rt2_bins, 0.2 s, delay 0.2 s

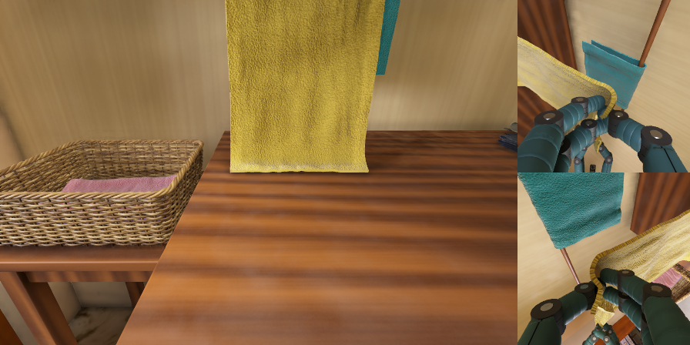R 609 -163 1141, 68 58 -45, -55 -1 -83, 0, tips 0 -6 146, 12 4 146, -12 5 147. L 605 35 1163, 67 -59 -44, 55 0 83, 0, tips 0 2 145, 12 -7 147, -12 5 142. Base. Head 0 24. Camera 190 0 957, 91 0 -41, 0 -100 0

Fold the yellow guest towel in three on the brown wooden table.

0 139 128 117 128 131 128 255 128 128 128 128 128 128 128 128 128 139 128 117 130 131 129 255 128 128 128 128 128 128 128 128 128 128 128 128 128 128
